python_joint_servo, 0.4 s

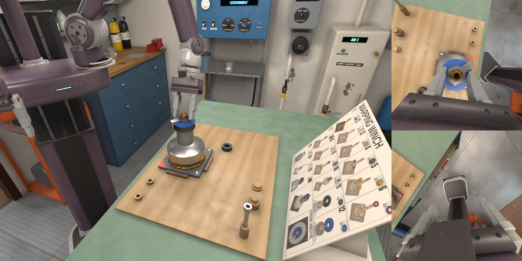R joints -23 15 12 124 0 29 23, 344 -67 292, 0 0 -100, 0 -100 0, 94. L joints 53 41 6 119 50 31 28, 324 392 204, 25 -32 -91, -78 -62 0, 46. Torso joints 914. Base. Camera 910 112 548, -74 41 -53, 50 87 -3
right.servo_j([-0.402, 0.269, 0.206, 2.160, 0.000, 0.507, 0.402])
right.gripper.move(0.094)
left.servo_j([0.924, 0.707, 0.102, 2.082, 0.880, 0.539, 0.490])
left.gripper.move(0.046)
torso.move(0.914)
base.move(0.000, 0.000, 0.000)

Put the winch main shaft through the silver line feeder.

right.servo_j([-0.399, 0.271, 0.206, 2.158, 0.002, 0.508, 0.398])
left.servo_j([0.812, 0.669, 0.017, 2.039, 0.632, 0.558, 0.733])
left.gripper.move(0.026)
